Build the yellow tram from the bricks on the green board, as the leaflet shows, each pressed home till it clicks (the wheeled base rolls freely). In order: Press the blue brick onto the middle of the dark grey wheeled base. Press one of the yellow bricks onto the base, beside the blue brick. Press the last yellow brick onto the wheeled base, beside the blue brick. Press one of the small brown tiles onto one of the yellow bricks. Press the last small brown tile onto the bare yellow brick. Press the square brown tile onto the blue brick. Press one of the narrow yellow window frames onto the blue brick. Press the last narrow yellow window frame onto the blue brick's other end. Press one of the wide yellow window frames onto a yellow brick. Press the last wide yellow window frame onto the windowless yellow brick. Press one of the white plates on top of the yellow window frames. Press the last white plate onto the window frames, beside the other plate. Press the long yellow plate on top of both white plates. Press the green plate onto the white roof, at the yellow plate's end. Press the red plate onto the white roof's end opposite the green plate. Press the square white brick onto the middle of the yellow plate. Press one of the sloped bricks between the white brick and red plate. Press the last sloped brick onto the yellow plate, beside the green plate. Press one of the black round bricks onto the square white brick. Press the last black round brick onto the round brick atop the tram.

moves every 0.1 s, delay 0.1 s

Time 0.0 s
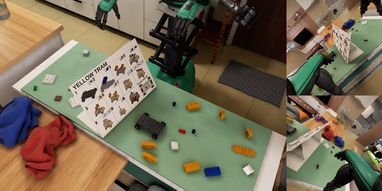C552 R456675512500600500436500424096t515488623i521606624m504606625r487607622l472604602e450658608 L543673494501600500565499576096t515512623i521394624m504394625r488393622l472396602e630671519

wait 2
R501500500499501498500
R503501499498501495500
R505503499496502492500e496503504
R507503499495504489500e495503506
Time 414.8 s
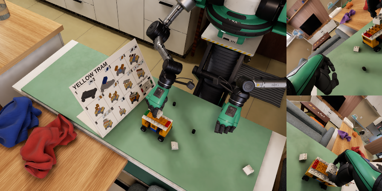C552 R514715398499600501442500419015t516525624i516565625m507545563r490543556l478541551e516684501 L579718381500600500553500585000t518463606i518443608m507456574r491460566l479461559e678664407

hold
hold
hold
R500502501500499500500
R500504502500498499500
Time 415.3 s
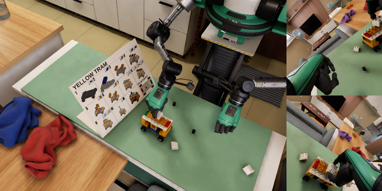C552 R514715398499600500442499419015t516525624i516565625m507545563r490543556l478541551e516684501 L579718381500600500553500585000t518463606i518443608m507456574r491460566l479461559e678664407

R500504501
R500503500
R500503500
R500502501
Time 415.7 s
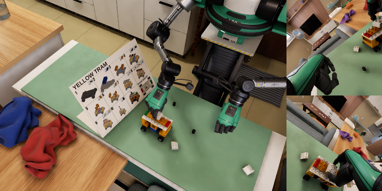C552 R514717398500600500443500418015t516525624i516565625m507545563r490543556l478541551e516684502 L578718381500600500553500585000t518463606i518443608m507456574r491460566l479461559e678664407

R500502501
R500502500
R500502500
R500501500
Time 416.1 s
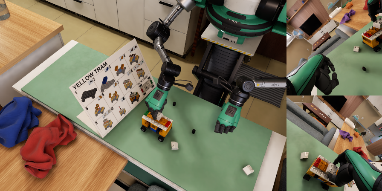C552 R514718398500600500443500418015t516525624i516565625m507545563r490543556l478541551e516685502 L578718381500600500553500585000t518463606i518443608m507456574r491460566l479461559e678664407

R500501500
R500502500
R500503500
R500500500
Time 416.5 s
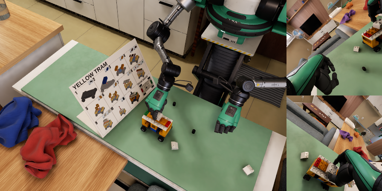C552 R514718398500600500443500418015t516525624i516565625m507545563r490543556l478541551e516685502 L579718382500600500553500585000t518463606i518443608m507456574r491460566l479461559e678664407

hold
hold
hold
hold
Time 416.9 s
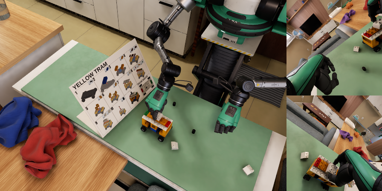C552 R514718398500600500443500418015t516525624i516565625m507545563r490543556l478541551e516685502 L579718382500600500553500585000t518463606i518443608m507456574r491460566l479461559e678664407

hold
R499501500500499500500
R499502500500498500500
R499502499t504523494i503479493
R499502498
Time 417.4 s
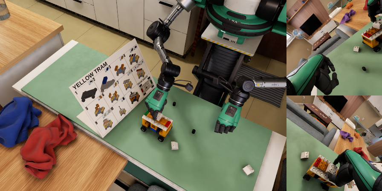C552 R514718398500600500444500417015t516525624i516565625m507545563r490543556l478541551e516685502 L579718382500600500553500585000t518463606i518443608m507456574r491460566l479461559e678664407

R498502498
hold
hold
R500502501
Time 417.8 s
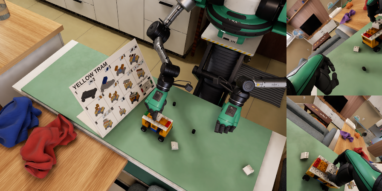C552 R514718397500600500444500417015t516524624i515565625m507545563r490543556l478541551e516685502 L579718382500600500553500585000t518463606i518443608m507456574r491460566l479461559e678664407

hold
Rt502524493
hold
hold
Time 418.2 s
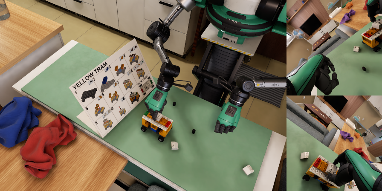C552 R514718397500600500445500417015t516525624i515565625m507545563r490543556l478541551e516685502 L579718382500600500553500585000t518463606i518443608m507456574r491460566l479461559e678664407

hold
hold
R500499500
R500497500
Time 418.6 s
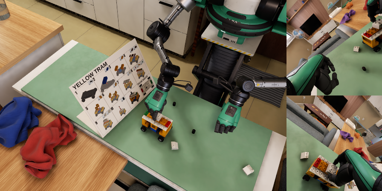C552 R514718397500600500444500417015t516525624i515565625m507545563r490543556l478541551e516685502 L579718382500600500553500585000t518463606i518443608m507456574r491460566l479461559e678664407

R500497499500499500500
hold
R500501499
R500503500
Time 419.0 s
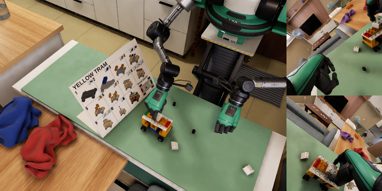C552 R514718397500600500445500416015t516525624i515565625m507545563r490543556l478541551e516684501 L578718381500600500553500585000t518463606i518443608m507456574r491460566l479461559e678664407

R500503501
R501503502
hold
R501503502
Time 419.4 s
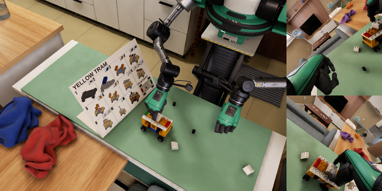C552 R514718397500600500445499416015t516525624i515566626m507545563r490543556l478541551e516685502 L579718382500600500553500585000t518463606i518443608m507456574r491460566l479461559e678664407

hold
R500503501
R500503500
hold
hold
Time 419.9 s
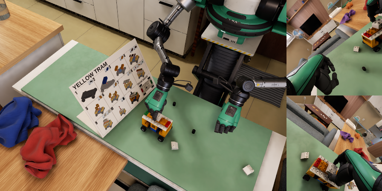C552 R514718397500600500445500416015t516525624i515566626m507545563r490543556l478541551e516685502 L579718382500600500553500585000t518463606i518443608m507456574r491460566l479461559e678664407

Rt502526491i504474490
Rt502530489i505471488
R500505500
R500507500
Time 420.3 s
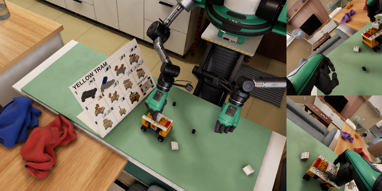C552 R514718397500600500445500416015t516526624i515566625m507545563r490543556l478541551e516685502 L579718382500600500553500585000t518463606i518443608m507456574r491460566l479461559e678664407

R499510501
R499512501
R499514501
R499516501
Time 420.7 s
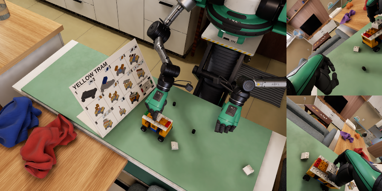C552 R514719397499600499445499416014t516526624i515565625m507545563r490543556l478541551e517685502 L579718382500600500553500585000t518463606i518443608m507456574r491460566l479461559e678664407

R499518501i505470487
R499519501
hold
R499512501
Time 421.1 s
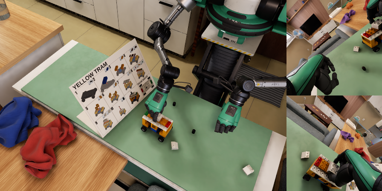C552 R514721397500600499445499416015t517525624i519565625m507545563r490543556l478541551e517685502 L579718382500600500553500585000t518463606i518443608m507456574r491460566l479461559e678664407

hold
hold
hold
R499504501
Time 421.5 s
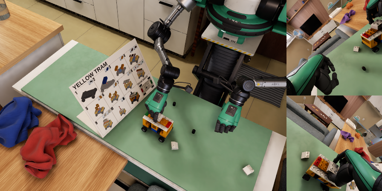C552 R514721397500600499445499417015t518525624i519565625m507545563r490543556l478541551e517685502 L579718382500600500553500585000t518463606i518443608m507456574r491460566l479461559e678664407

R500496500t500523493i500476491
R500495500t500508499i499492498
Rt501500500i501500500
R501498501t502499500i503501500
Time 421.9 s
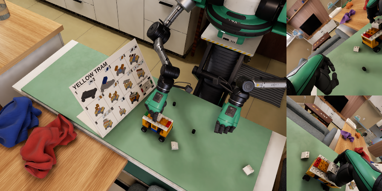C552 R514720397500600500445500417016t516524624i517565625m507545563r490543556l478541551e517685502 L578718381500600500553500585000t518463606i518443608m507456574r491460566l479461559e678664407

Rt501499500i501502500
Rt501498500i501502500
Rt500496500i501503500
Rt500497499i501503500
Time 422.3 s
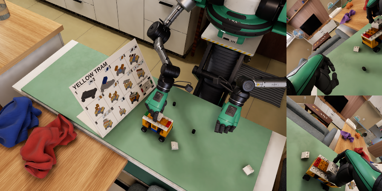C552 R514720397500600500445500416020t518522624i519568626m507545563r490543556l478541551e517685502 L579718381500600500553500585000t518463606i518443608m507456574r491460566l479461559e678664407

Rt499498500i499503500m500499504r500498502l500499502
Rt498500500i497502500m500499507r500498506l501497503
R500499500i496502500m500498507r500500505l501498505
R500494500m500500506r500499504
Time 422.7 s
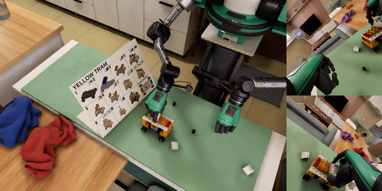C552 R514720397500600500445500416023t516519624i518572626m507544568r490541559l478539553e517685502 L579718382500600500553500585000t518463606i518443608m507456574r491460566l479461559e678664407

R500489500t499501500m500500505r500500502
R500486500i499501500r500500502l500500502
R500487500r500500502
R500492501r500500502l500500502
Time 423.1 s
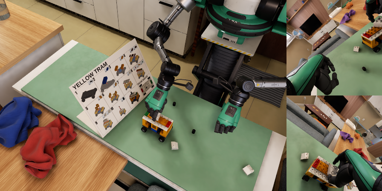C552 R514715397500600500445500416023t515520624i515573626m507543573r490541563l478539557e516684501 L578718381500600500553500585000t518463606i518443608m507456574r491460566l479461559e678664407

Rr500500502
R500500500r500500502l501500502
hold
R500500500500499500500t500498500i500502500
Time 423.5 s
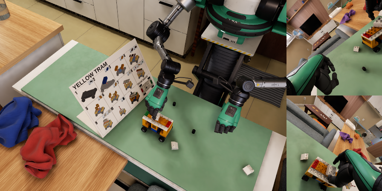C552 R514714397500600500445500416023t515520624i515573626m507543574r490541565l479539559e516684501 L578718381500600500553500585000t518463606i518443608m507456574r491460566l479461559e678664407

R498498501500493500500
R496497502500488500500t500498500
R495497502500486500500
R495497502499486500500
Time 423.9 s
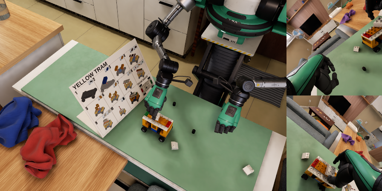C552 R513713397499600500455500410026t515518624i515575626m507543574r490541566l479539559e514683503 L579718381500600500553500585000t518463606i518443608m507456574r491460566l479461559e678664407

R497500501499491500500
R500504500500497499500
R501508500
R500509500
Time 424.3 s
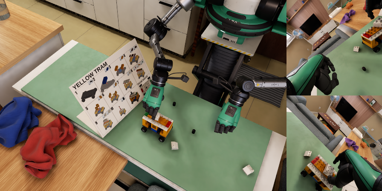C552 R512714398500600500465500406026t515518624i515575626m507543574r490541566l479539559e513683504 L578718382500600500553500585000t518463606i518443608m507456574r491460566l479461559e678664407

R500508501
R500507501
R500506500
R500505500
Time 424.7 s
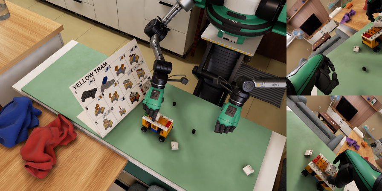C552 R512717398500600500465500406026t515518624i515575626m507543574r490541566l479539559e514683505 L578718381500600500553500585000t518463606i518443608m507456574r491460566l479461559e678664407

hold
R500501500
Rt500503500i500496500
Rt500505500i500494500
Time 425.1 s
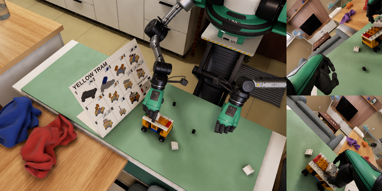C552 R512719398500600500465500406026t515518624i515575626m507543574r490541566l479539559e514684505 L579718381500600500553500585000t518463606i518443608m507456574r491460566l479461559e678664407

Rt500505500i500494499
Rt500504500i500494499
Rt500504500i500494500
Ri500496500
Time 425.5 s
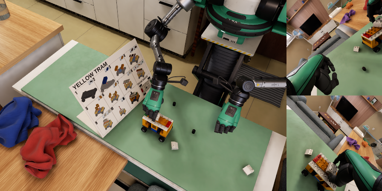C552 R512719398500600500465500406017t515523624i515568625m507543574r490541566l479539559e514684505 L578718381500600500553500585000t518463606i518443608m507456574r491460566l479461559e678664407

Rt500504499i500497499
Rt501512497i502489496m500500498r500500498l500500498
Rt502521494i503481494m500500497r500500497
Rt502522494i503480494m500500497l501500497
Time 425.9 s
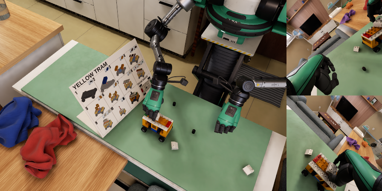C552 R512719398500600500465500406015t515525624i516567625m507543573r490541565l479539559e514684505 L578718381500600500553500585000t518463606i518443608m507456574r491460566l479461559e678664407

Ri503479493m500500497r500500497l501501497
Rm500500497r500500497
Rt502521494m500500497l500500498
Rm500500497r500500497l500500498
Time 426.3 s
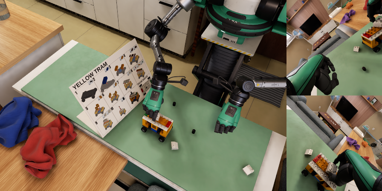C552 R512719398500600500465500406014t515526624i516566625m507543569r490541561l479540555e514684505 L578718381500600500553500585000t518463606i518443608m507456574r491460566l479461559e678664407

R500499500
R500498500m500500497r500501497l500501498
R500496500
R500494500
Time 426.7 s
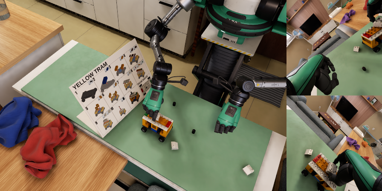C552 R512718398500600500465500406014t515526624i516566625m507543566r490541558l479540553e514684505 L578718381500600500553500585000t518463606i518443608m507456574r491460566l479461559e678664407

R500493500m500501498r499501498l500501499
R500492501
R501492501
R500495500
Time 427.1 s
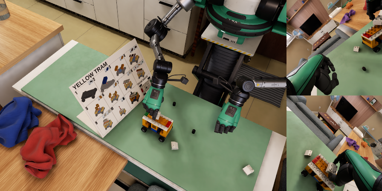C552 R512715398500600500465500406015t515526624i516566625m507544563r490542556l478541552e513683505 L578718381500600500553500585000t518463606i518443608m507456574r491460566l479461559e678664407

R500498500
Re497497500
hold
hold
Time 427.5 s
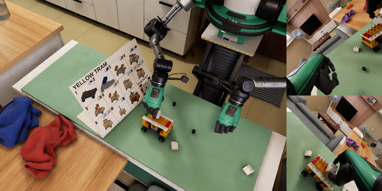C552 R512714398500600500465500406015t515526624i516566625m507544563r490542556l478541552e512682504 L579718381500600500553500585000t518463606i518443608m507456574r491460566l479461559e678664407

R502500499500501500500
R504501499500504501500
R504501499500507501500
R502501499500509500500
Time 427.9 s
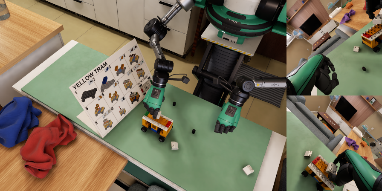C552 R513715398499600500461500408015t515526624i516566625m507544563r490542556l478541552e513683504 L578718381500600500553500585000t518463606i518443608m507456574r491460566l479461559e678664407

R502501499500510500500
R502501500501510500500
R503501500501507501500
R503501499500504501500t503522493m500501499r500501499l500501499
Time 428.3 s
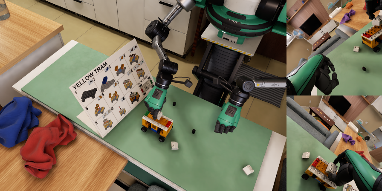C552 R514715397500600500449500414015t515526624i516566625m507544563r490542556l478541552e515684501 L578718381500600500553500585000t518463606i518443608m507456574r491460566l479461559e678664407

R502500499
R501500500
hold
hold
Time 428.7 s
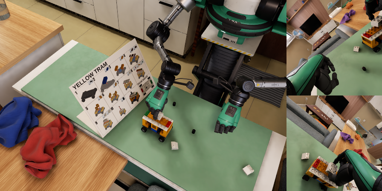C552 R515715397499600500447500415015t516526624i516567625m507545562r490543555l478542551e516684501 L578718381500600500553500585000t518463606i518443608m507456574r491460566l479461559e678664407

R499501500500500499500
R498503500500501498500
R498504500500501498500
R499504500
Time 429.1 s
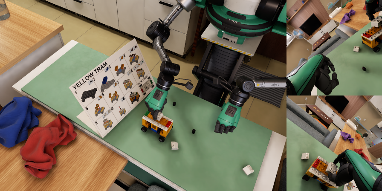C552 R514717397501600500446501416015t516526624i516567625m507545562r490543555l478542551e516684501 L578718381500600500553500585000t518463606i518443608m507456574r491460566l479461559e678664407

R500504500
hold
R501502500
R500502500
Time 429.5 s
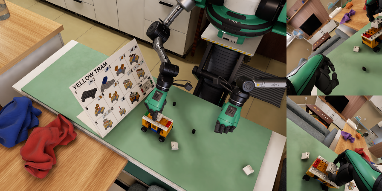C552 R514718397501600500446501416015t516526624i516567625m507545562r490543555l478542551e516684501 L578718381500600500553500585000t518463606i518443608m507456574r491460566l479461559e678664407

R500502500
R500502501
R500502501
R500502500
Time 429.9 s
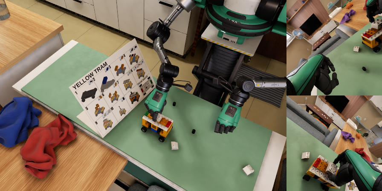C552 R514719397501600500446501416015t516526624i516567625m507545562r490543555l478542551e516685502 L578718381500600500553500585000t518463606i518443608m507456574r491460566l479461559e678664407

R500502500
R500500500
hold
hold
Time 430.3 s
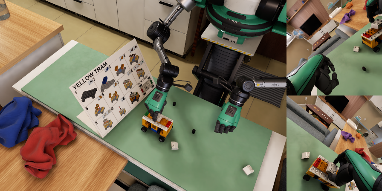C552 R514719397501600500446501416015t516526624i516567625m507545562r490543555l478542551e516685502 L579718381500600500553500585000t518463606i518443608m507456574r491460566l479461559e678664407

hold
hold
hold
R500501500
R501502501
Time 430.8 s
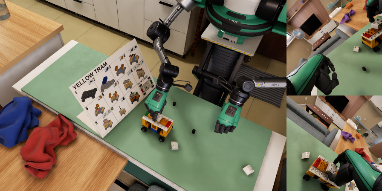C552 R514719397501600500446501416015t516526624i516567625m507545562r490543555l478542551e516685502 L579718382500600500553500585000t518463606i518443608m507456574r491460566l479461559e678664407

hold
R501502502
R501502503t503520494i502479493
hold
